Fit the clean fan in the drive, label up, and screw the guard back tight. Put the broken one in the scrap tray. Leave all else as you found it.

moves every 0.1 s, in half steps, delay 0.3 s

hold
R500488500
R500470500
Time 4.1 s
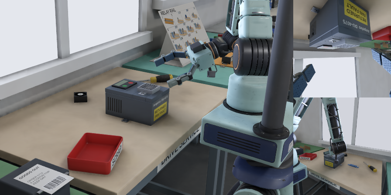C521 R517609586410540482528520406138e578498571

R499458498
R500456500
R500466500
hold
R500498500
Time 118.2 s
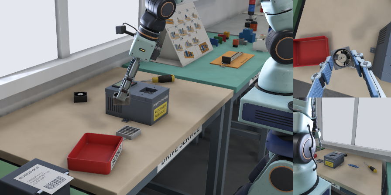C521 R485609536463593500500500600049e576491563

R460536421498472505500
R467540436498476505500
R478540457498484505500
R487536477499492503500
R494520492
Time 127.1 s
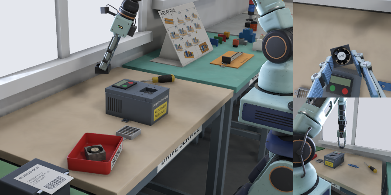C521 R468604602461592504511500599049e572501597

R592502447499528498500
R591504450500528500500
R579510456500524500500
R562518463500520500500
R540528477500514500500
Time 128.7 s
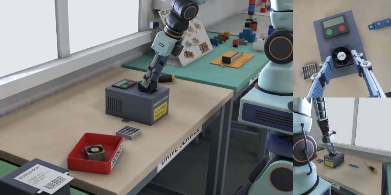C521 R507612580465592520550500587049e594486568

R500500500500500500500
hold
hold
R500506500
R500510500
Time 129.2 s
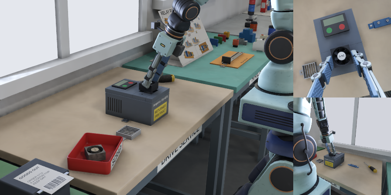C521 R508612579465591520550500587049e595486567

R502510499
R502506499
R500506500
R500508500
R500510500
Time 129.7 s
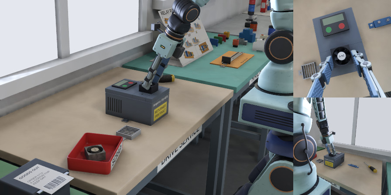C521 R508614579465591520550500587049e594486568

R500510500
R500510500
R500510500
R500508500
R500506500
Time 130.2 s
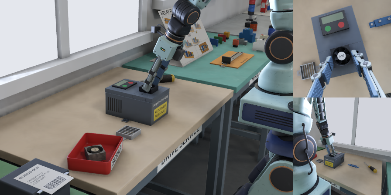C521 R508616579465591520550500587049e592486568

R500500500
hold
hold
hold
hold
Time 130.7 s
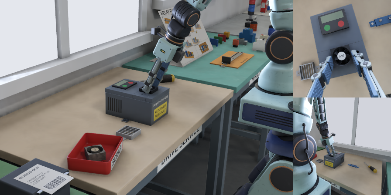C521 R508617579465591520550500587049e591487569

hold
R500500500500498500521
hold
hold
hold
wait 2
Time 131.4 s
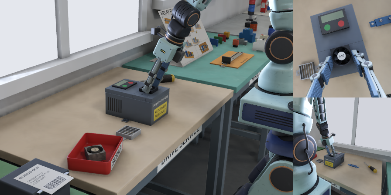C521 R508617579465591520549500587057e591487569

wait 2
R499484498
R499468494
R496460482
R489464466499500498510
R481474443498502496500
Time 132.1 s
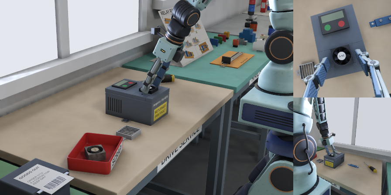C521 R508616579465591520549500587070e592486568

R474482422498502495500
R470494408498500495500
R469504407496500495500
R471522412496500495500
R476540427496500495500
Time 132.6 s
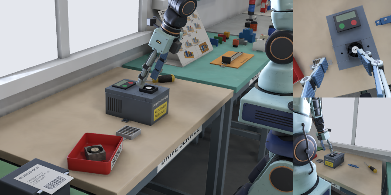C521 R504607567467592519550500587080e594486565

R480560445
R482578460497500499500
R486584473
R486580489
R488564499
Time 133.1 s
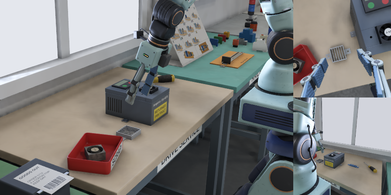C521 R497615545471594517550500586080e576492565

R490546502
R495524502
R498506501500500500500
hold
hold
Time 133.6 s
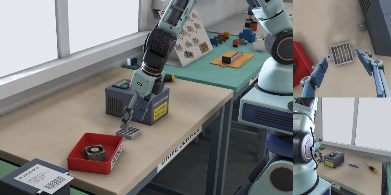C521 R493634542472595516550500586080e560500561

R498508501500500500494
R498516501e486510504
R498520501
R496522502
R496518502
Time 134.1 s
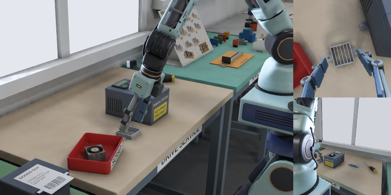C521 R493636542472595517550500586079e559501561

R496514502
R499508503
hold
hold
R500500500500500500479
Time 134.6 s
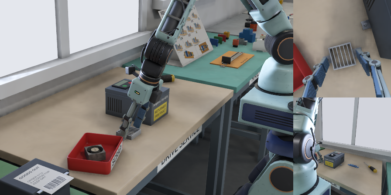C521 R492641542472595517550500586074e555504561

hold
hold
hold
hold
hold
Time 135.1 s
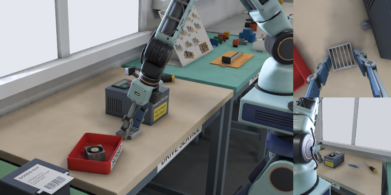C521 R492641543472595517550500586058e555504561

R500500500500500500491
hold
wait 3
R500480500
R500456500
R503434503
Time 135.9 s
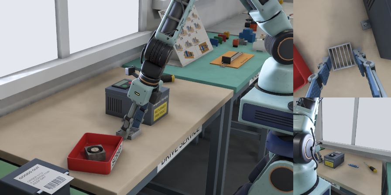C521 R492641543472595517550500586058e555504560

R502422505
R505410511
R507404516
R511410528
R515426544
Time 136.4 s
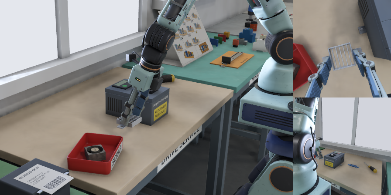C521 R492628543472594516550500586058e564498564

R524450564
R532470580
R535484592
R537492595
R533502588
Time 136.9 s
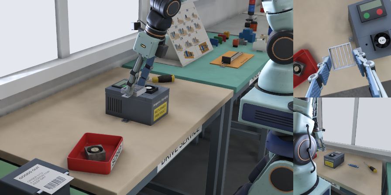C521 R496607553472594516550500586058e583489567

R528512571
R517524547
R510530526
R505528511
R502520504
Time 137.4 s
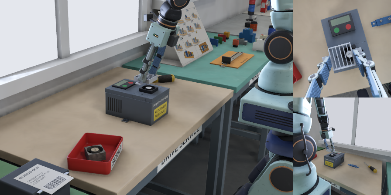C521 R505606577471594516550500586058e595486568

R500512500
hold
hold
hold
R503500497500498500500
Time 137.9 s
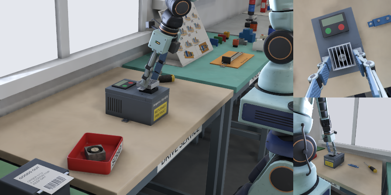C521 R507612580472594517550500586058e592487570

R506500495
hold
hold
hold
R500502500
R500506500
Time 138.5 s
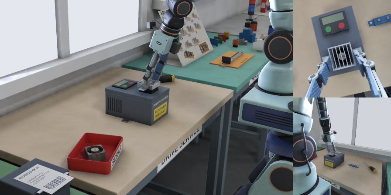C521 R508612580472594517550500587058e592486570

R500508500
R500508500
R500508500
R500506500
R499508498
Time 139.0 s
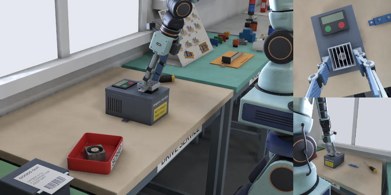C521 R507613580472595516550500587058e591487570

R499510498
R500510500
R501510502
R500508500
R500500500
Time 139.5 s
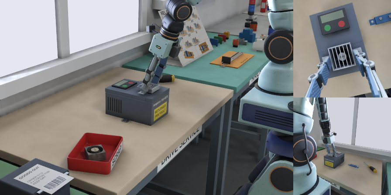C521 R507615580472595516550500587058e589487571

hold
hold
hold
hold
hold
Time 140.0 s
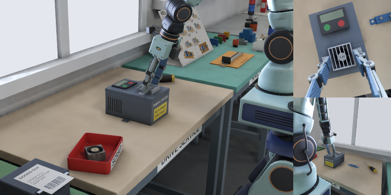C521 R507616580472594516550500587058e589487571

R500500500500500500518
hold
hold
hold
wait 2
R500482504497502499500
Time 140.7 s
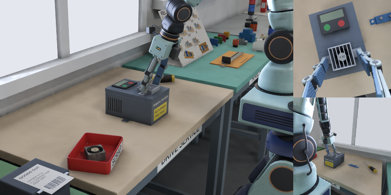C521 R507616580472594516550500587076e589487571

R500462509496508500460
R499456522493520499460
R498460538488534499460
R497474556481548497460
R496484570479560496470
R495494577479568496500
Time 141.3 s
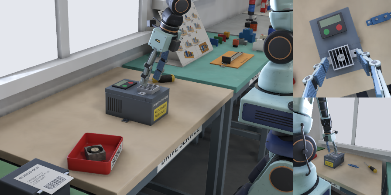C521 R507610582473595516556502583069e593486570

R494502579480570496500
R495510577482568495500
R496518579483568492500
R495534577487568491500
R495552572490566492500
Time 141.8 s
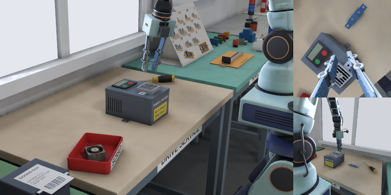C521 R506606601484598509592512538027e589488577

R495572566490562493500
R498586563492556493500
R496586550495544494500
R496578535498532496500e456544539
R497560519501518497500
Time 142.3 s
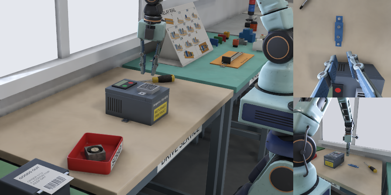C521 R505618621495600502596505474027e574497591

R500542509500506500500
R501522502
hold
hold
R500500500
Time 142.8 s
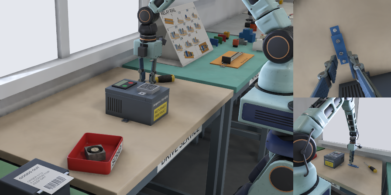C521 R504637630500600499587499450027e563508600

R500502500500500500494
R498506501
R497512499
R497514499
R497514499
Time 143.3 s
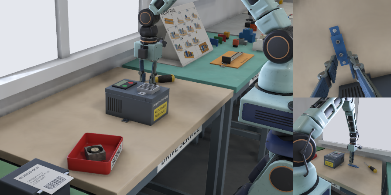C521 R505638630500600500587500450025e563508601

R498508501
hold
hold
R500500500500500500479
hold
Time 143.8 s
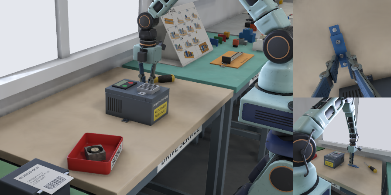C521 R504641630500600500587500450021e561510601

hold
hold
hold
hold
hold
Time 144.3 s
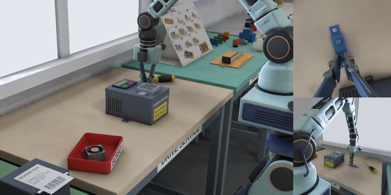C521 R504641630500600500587500450010e561510601

hold
R500494500
R502484499
R500470496
R499456492
R499438483
R498424470
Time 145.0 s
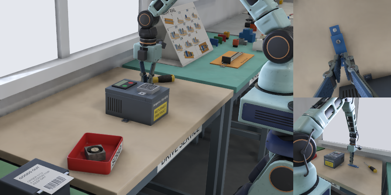C521 R504638630500600500587500450009e562509601

R496418458
R496418447
R496426438
R495438430
R492456420
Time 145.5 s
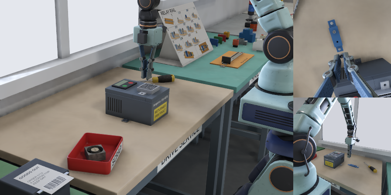C521 R503619622499600500587500450009e569501593

R494472413
R492486405
R492494400500500500500
R491498399
R491500403e499498478
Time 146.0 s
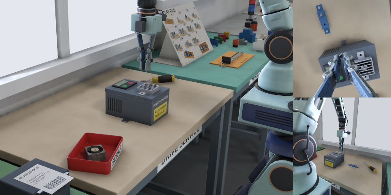C521 R502606600500600500587500450009e576493581

R492510420
R494520439
R497526460
R499528478
R499526492
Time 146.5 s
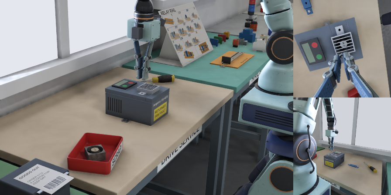C521 R500607575500600500587500450009e576492573

R500520500
R501510502
hold
R500500500
hold
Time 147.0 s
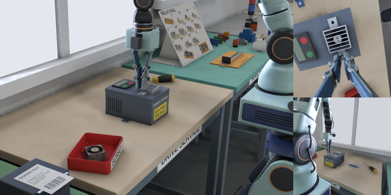C521 R499613571500600500587500450009e572494573

hold
R499502498
R496506495
R497508497
R499508498
R502508499
R500510500
R500508500
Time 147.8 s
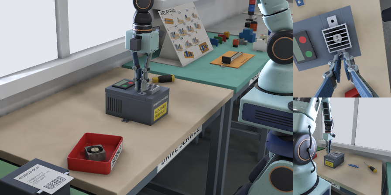C521 R499614571500600500587500450009e571494573

R500506500
R500506500
hold
R500498500501500502500
hold
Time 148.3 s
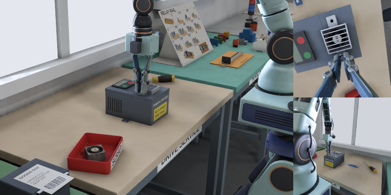C521 R499616570500600500587500450010e570495573

hold
hold
hold
hold
R498498501500500500511
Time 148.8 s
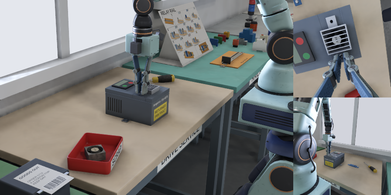C521 R499617570500600500586500450009e570495573

hold
hold
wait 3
R500492500
R500482500
R501472506
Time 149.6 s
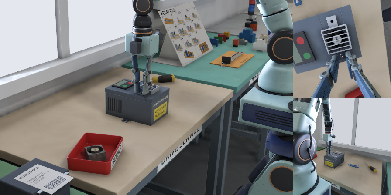C521 R499617571500600500586500450021e570495573

R502464514500500500506
R506462532
R509468553
R511480574
R514490588
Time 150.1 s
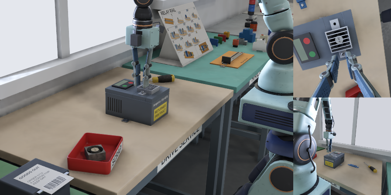C521 R499610573500600500587500450023e573493573

R515498596
R517502600
R516510598
R516518594
R514530588
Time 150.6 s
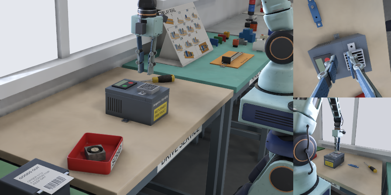C521 R503606595500600500586500450027e577492577

R514542584
R512554580
R513560577
R511564574e482532552
R510562566
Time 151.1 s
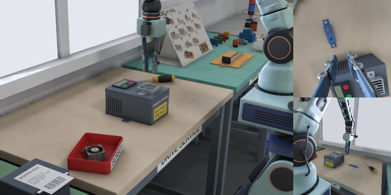C521 R507614620500600499586499450027e574496587

R510560551
R505554535
R502546519
R501536508
R500520500
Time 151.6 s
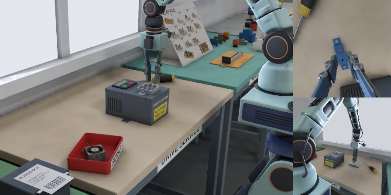C521 R510631637501600499586499450027e568505601

hold
hold
hold
R500506500500500500494
R498512501
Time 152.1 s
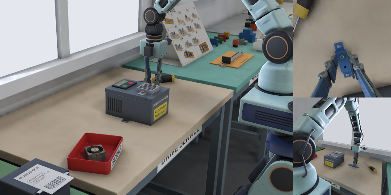C521 R510637639500600500586500450027e565509604

R498514501
R500514500
hold
hold
hold
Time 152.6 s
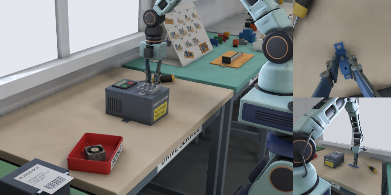C521 R510640639500600500586500450021e564510604

R500500500501500502479
hold
R500500500500500500500
hold
hold
hold
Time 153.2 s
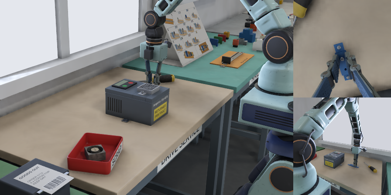C521 R510640639500600500586500450012e564510604

hold
hold
R500492500
R499482498
R499466494
R501452487
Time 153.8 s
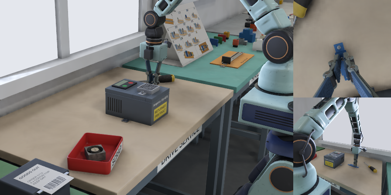C521 R510640639500600500586500450009e564510605

R501438469
R502430451
R503428433
R503430420
R503434413
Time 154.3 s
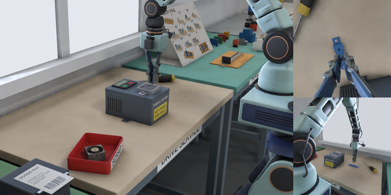C521 R510628634499600500587501450009e568504599

R504440411
R504450406
R504464406
R503484415
R501504429
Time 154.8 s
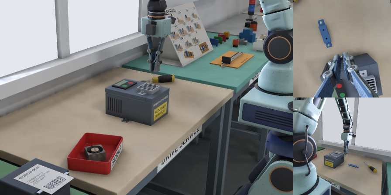C521 R511609611499600501586501450009e579493583

R500522452
R500530471
R501528488
R499520498
R500512500
